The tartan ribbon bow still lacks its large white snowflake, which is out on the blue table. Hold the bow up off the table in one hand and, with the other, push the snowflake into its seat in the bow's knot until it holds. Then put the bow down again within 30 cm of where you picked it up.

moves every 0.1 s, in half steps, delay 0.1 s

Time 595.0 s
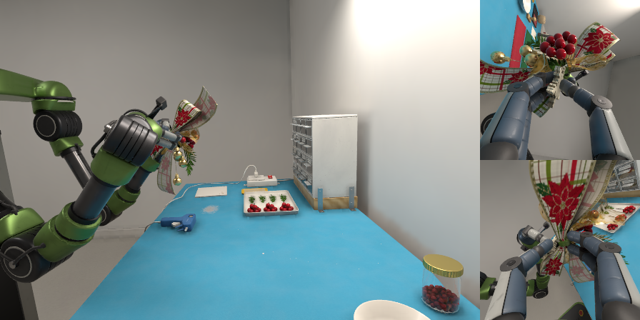C510 R450511430527519594573560467021t500481646i512519647m488519647e384567384 L445514443540505409510401499000t500506643i512489647m488489647e358587503

hold
hold
hold
hold
Ri500498500
Rt500503500i500499500m500497500
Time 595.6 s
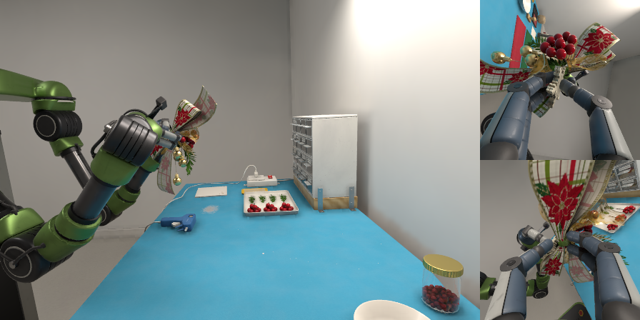C510 R450511430527519594573560467020t500481646i512518647m488518647e384567384 L445514443540505409510401499000t500506643i512489647m488489647e358587503

R499500503t500505500i500499500m500495500
R501502502t500505500i500501500
Rt500502499i500498499m500498499
R501502502t500511495i500489497m500490496
Rt500522488i500480493m500481492
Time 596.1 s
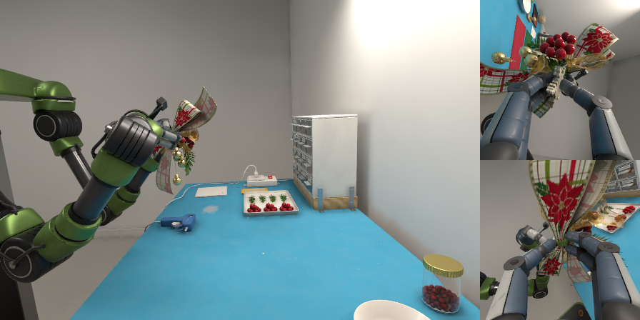C510 R450511430527519594573560467014t500485646i512517646m488515647e384567384 L445514443540505409510401499000t500506643i512489647m488489647e358587503

Rt500525487i500479492m500480491
Rt500520490i500482493m500485494
hold
hold
hold
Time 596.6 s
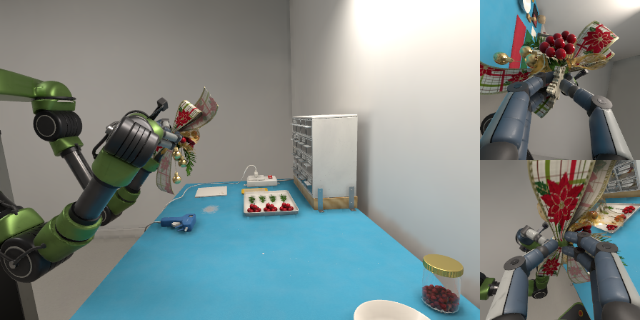C510 R450511430527519594573560467007t500489643i512515646m488509645e384567384 L445514443540505409510401499000t500506643i512489647m488489647e358587503

hold
hold
hold
hold
hold
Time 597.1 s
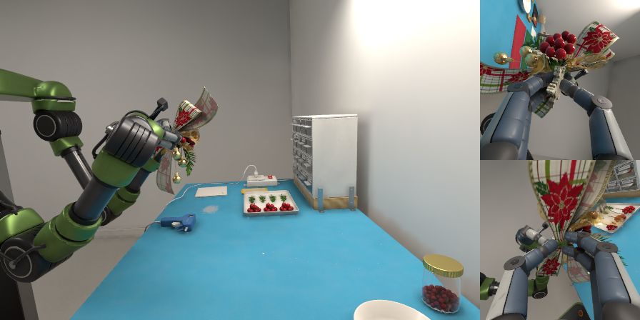C510 R450511430527519594573560467007t500489643i512515646m488509645e384567384 L445514443540505409510401499000t500506643i512489647m488489647e358587503

hold
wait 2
L496494502505502504500
L496492502510502510500
L496488502513504516500
L498488501514504517500
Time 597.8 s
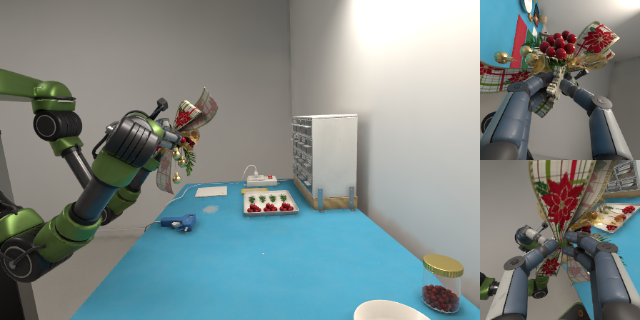C510 R450511430527519594573560467007t500489643i512515646m488509645e384567384 L445513443540508408512401497000t500506643i512489647m488489647e359587503

L499488503514504517500
L499488503514504517500
L499488503514504517500
L499488503512504518500
L498492501509502513500
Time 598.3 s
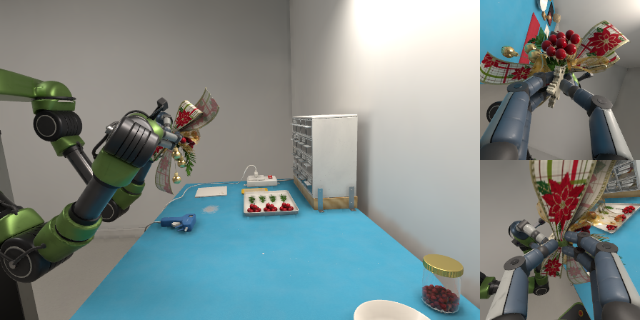C510 R450511430527519594573560467006t500489643i512515646m488509645e384567384 L445512443536521409524404487000t500506643i512489647m488489647e366583503

hold
hold
hold
hold
hold
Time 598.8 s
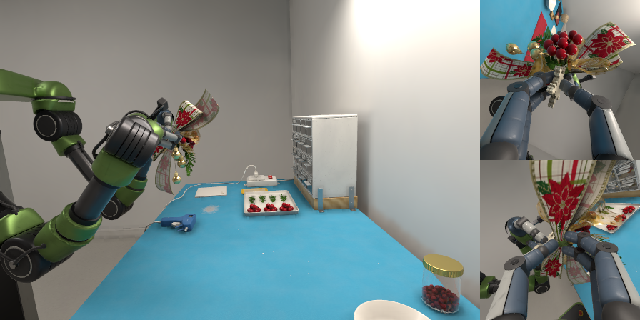C510 R450511430527519594573560467006t500489643i512515646m488509645e384567384 L445511443533527410529406483000t500506643i512489647m488489647e370582503

hold
hold
L496498497
L495496496
L494496494
Rt500519490m500487494 L495496491
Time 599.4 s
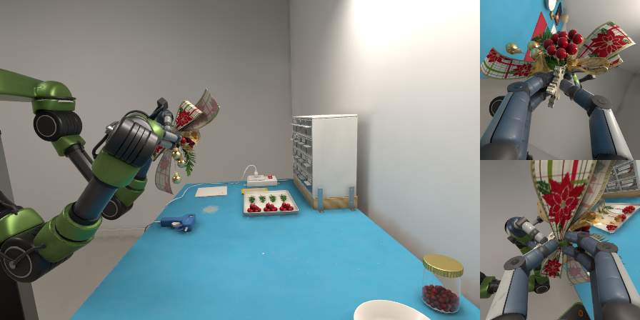C510 R450511430527519594573560467006t500489643i512515646m488509645e384567384 L445511443534527410529406483000t500506643i512489647m488489647e370582502

Rt500522488i500479491m500484492
Rt500525486i500476489m500482491
Rt500526485i500475488m500481490
Rm500481490
hold
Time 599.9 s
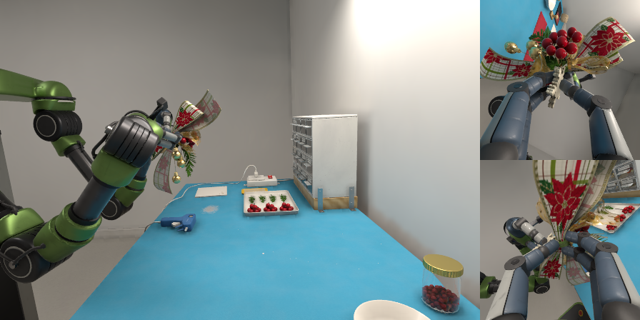C510 R450511429527519594573560467005t500490642i512516646m488509644e384567384 L444511442534527410529406483000t500506643i512489647m488489647e370582502

hold
hold
hold
L498498496501504502500
L499498494502506504500
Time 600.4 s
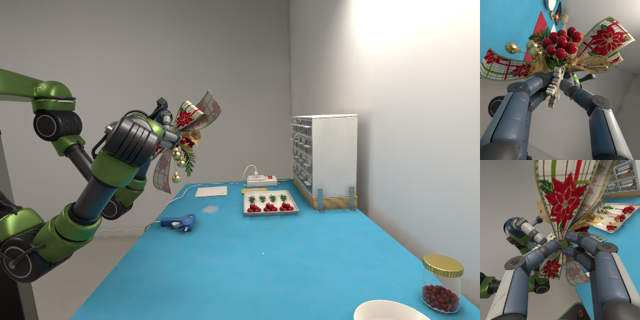C510 R450511429527519594573560467005t500490642i512516646m488509644e384567384 L444511442534527410529406483000t500506643i512489647m488489648e370582502

L501498493500506504500
L502500492500506504500
L501500493
L499498494501504502500t500473483
hold
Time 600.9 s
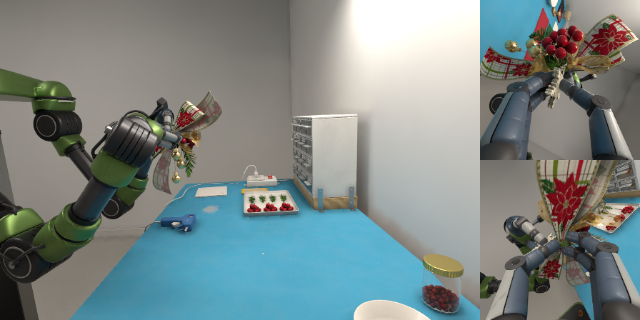C510 R450511429528519594573560466004t500491642i512516646m488509644e384567384 L445511441531529409531407481000t500506643i512489647m488489648e371581502

hold
hold
hold
hold
hold
